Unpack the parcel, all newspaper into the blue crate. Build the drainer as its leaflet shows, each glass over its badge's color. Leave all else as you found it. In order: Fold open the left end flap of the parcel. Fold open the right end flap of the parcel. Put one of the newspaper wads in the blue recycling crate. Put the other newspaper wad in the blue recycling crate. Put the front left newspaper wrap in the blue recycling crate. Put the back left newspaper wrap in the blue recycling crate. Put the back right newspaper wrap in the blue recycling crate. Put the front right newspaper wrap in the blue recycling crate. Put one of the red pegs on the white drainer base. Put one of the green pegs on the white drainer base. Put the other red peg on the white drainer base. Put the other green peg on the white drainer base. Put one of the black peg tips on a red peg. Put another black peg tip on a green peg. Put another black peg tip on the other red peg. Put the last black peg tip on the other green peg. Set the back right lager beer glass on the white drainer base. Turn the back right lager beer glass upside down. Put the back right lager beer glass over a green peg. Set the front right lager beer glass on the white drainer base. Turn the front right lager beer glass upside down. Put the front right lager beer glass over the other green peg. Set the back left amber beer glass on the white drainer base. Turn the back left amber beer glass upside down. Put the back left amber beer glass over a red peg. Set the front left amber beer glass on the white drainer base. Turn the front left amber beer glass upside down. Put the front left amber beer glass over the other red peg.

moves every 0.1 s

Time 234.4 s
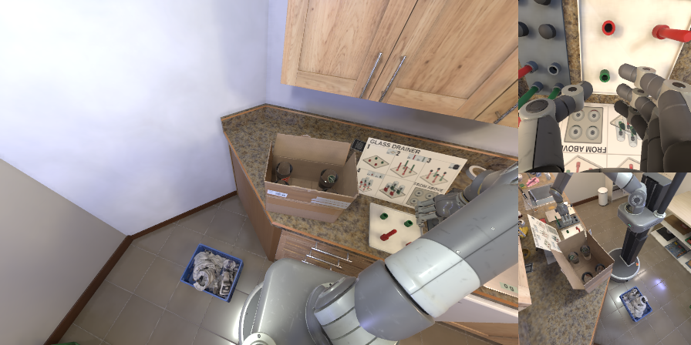C553 R683695337502600504405500532034t500471676i530527678m500528678r470527678e615563293

R553501513503500499500
R553500512503500499500
R550499512503500498500
R544500511
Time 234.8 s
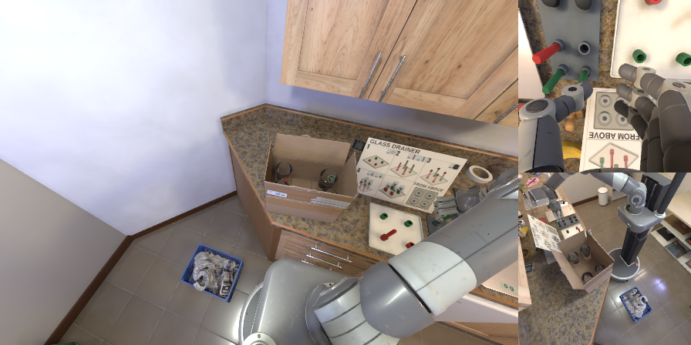C553 R705695342502600508405500532034t500471676i530527678m500528678r470527678e625580294

R538500510502500498500
R533500508
R520500504
R507500502501500499500
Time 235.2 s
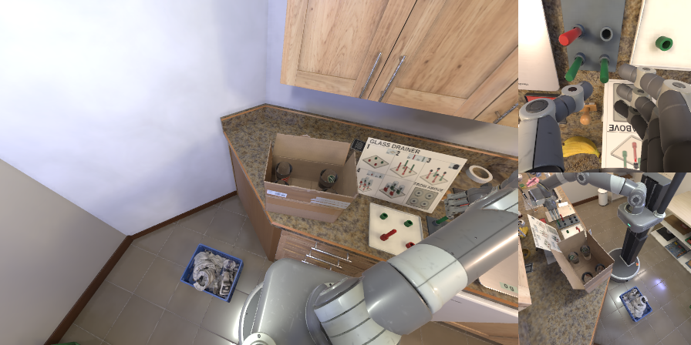C553 R716696345503600509405500532034t500471676i530527678m500528678r470527678e630597295

R501499501
hold
R499502500
R500511500
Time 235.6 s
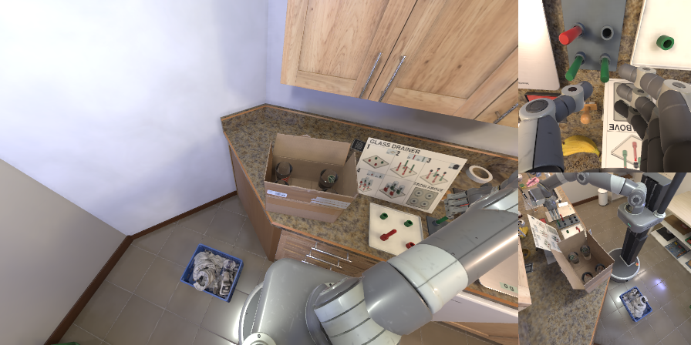C553 R717696345504599510405500532034t500471676i530527678m500528678r470527678e631596295

R500520500
R499526501
R500524501
R499514500
